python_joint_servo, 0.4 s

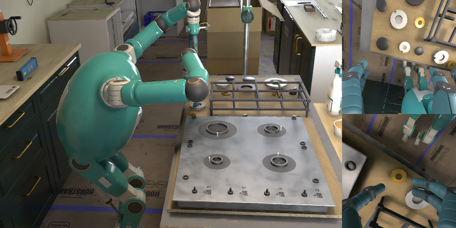R joints 115 56 -66 123 103 -95 -20, 384 -72 73, 0 -1 -100, -42 91 -1, 51, tips 0 -36 135, 12 32 131, -12 32 131. L joints 121 78 -54 104 -66 116 -28, 446 242 231, 0 1 -100, 0 -100 -1, 126, tips 0 75 145, 12 -74 147, -12 -74 147. Torso joints 383. Base. Camera 211 -1714 868, 4 89 -45, 100 -7 -5
right.servo_j([2.015, 0.970, -1.144, 2.146, 1.792, -1.662, -0.357])
right.gripper.move(0.051)
right.move_thumb(0.000, -0.036, 0.135)
right.move_index(0.012, 0.032, 0.131)
right.move_middle(-0.012, 0.032, 0.131)
left.servo_j([2.116, 1.360, -0.945, 1.807, -1.150, 2.018, -0.496])
left.gripper.move(0.126)
left.move_thumb(0.000, 0.075, 0.145)
left.move_index(0.012, -0.074, 0.147)
left.move_middle(-0.012, -0.074, 0.147)
torso.move(0.383)
base.move(0.000, 0.000, 0.000)

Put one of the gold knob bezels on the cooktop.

right.servo_j([1.994, 0.967, -1.156, 2.154, 1.764, -1.649, -0.353])
right.gripper.move(0.046)
right.move_thumb(0.000, -0.034, 0.133)
right.move_index(0.012, 0.030, 0.131)
right.move_middle(-0.012, 0.030, 0.131)
